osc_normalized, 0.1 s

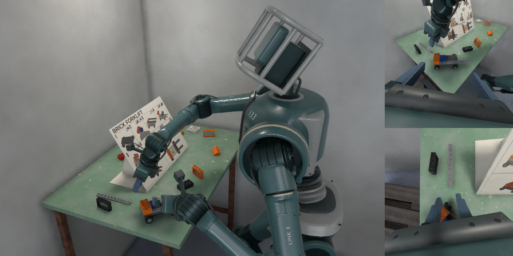R 533 67 96, 42 4 -91, 8 -100 -1, 34. L 336 206 172, 51 -70 -49, -85 -48 -20, 110. Base. Camera 40 964 802, 26 -87 -43, -96 -28 -3

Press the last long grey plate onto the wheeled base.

[0.069, -0.009, -0.061, 0.000, 0.005, -0.083, 0.39, 0.000, 0.000, 0.000, 0.000, 0.000, 0.000, -1.00, 0.000, 0.000, 0.000]
